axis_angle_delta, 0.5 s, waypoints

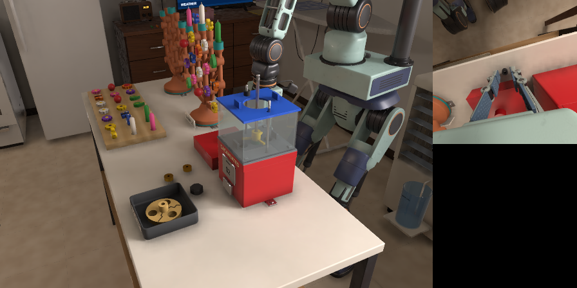R 418 56 31, 1 0 -100, 16 99 0, 30. Base. Camera 1033 771 578, -46 -73 -51, -84 55 -3

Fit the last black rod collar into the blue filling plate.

position: 0.0 0.0 -0.8
base: 0.0 0.0 0.0
